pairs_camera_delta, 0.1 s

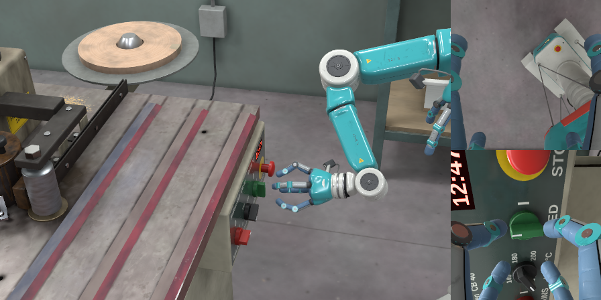R 132 91 1542, -94 5 34, -1 98 -18, 50, tips 0 -32 123, 31 0 123, 0 31 123, -31 0 123. L 424 -25 1168, 5 81 58, -50 -49 72, 126, tips 0 73 123, 73 0 123, 0 -73 123, -73 0 123. Camera 1641, -5 -81 -58

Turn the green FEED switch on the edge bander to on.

R: position x=-26 y=+5 z=+11 rotation rx=+1.8 ry=-3.9 rz=+6.2 grip=-8 thumb thumb_x=+0 thumb_y=+4 thumb_z=+0 index index_x=-5 index_y=+0 index_z=+0 middle middle_x=+0 middle_y=-5 middle_z=+0 ring ring_x=+5 ring_y=+0 ring_z=+0 | L: position x=+0 y=+0 z=+0 rotation rx=+0.0 ry=+0.0 rz=+0.0
